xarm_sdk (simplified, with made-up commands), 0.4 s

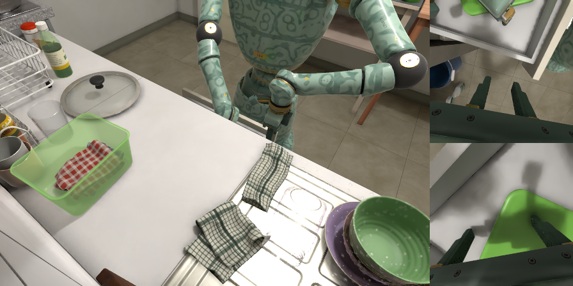R 498 62 22, 0 0 -100, 90 -44 0, 105. L 421 207 161, 1 0 -100, -100 -6 -1, 39. Base. Camera 1052 389 810, -55 -37 -75, -58 82 2
right.set_servo_cartesian([498.0, 61.7, 21.8, -179.9, -0.2, 64.0])
right.set_gripper_position(814)
left.set_servo_cartesian([421.2, 207.0, 160.7, -179.7, 0.0, -86.5])
left.set_gripper_position(299)
base.move(0.0, 0.0, 0.0)

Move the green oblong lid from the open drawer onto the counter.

right.set_servo_cartesian([506.0, 67.4, 21.3, -179.4, -0.6, 49.2])
left.set_servo_cartesian([421.4, 206.9, 160.7, -179.7, 0.0, -86.5])
base.move(0.0, 0.2, 0.0)
